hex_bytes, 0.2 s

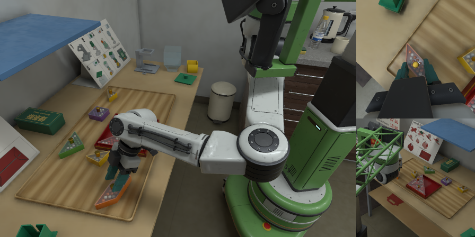R -182 596 406, -40 87 -30, -60 0 80, 42. Base. Camera 667, 2 63 78, 100 -4 0

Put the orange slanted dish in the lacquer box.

7EC80187D807818803FA6800800800
